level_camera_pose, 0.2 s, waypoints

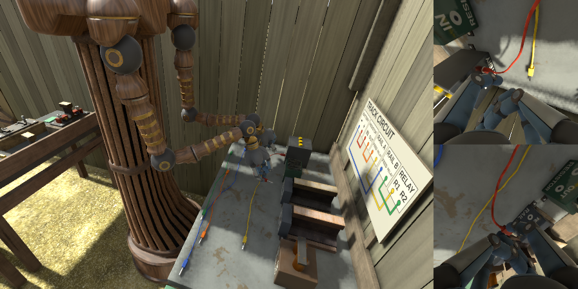R 269 744 825, 37 91 -20, 80 -42 -42, 0, tips 0 35 114, 14 0 179, 0 -8 139, -15 0 179. L 384 769 1138, 55 80 22, -74 60 -32, 0, tips 0 -34 114, 22 0 179, 0 8 139, -22 0 179. Base. Camera 860, 2 55 83, 100 -4 0
R567686456537591480580458458000t500500500i500500500m500500500r500500500 L596692534555580522426560468000t500500500i500500500m500500500r500500500 B500500500

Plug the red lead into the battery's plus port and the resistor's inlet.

Rt500499505i490500495m500493489r509500495 L593691535548583530430556456000t500500507m499507488
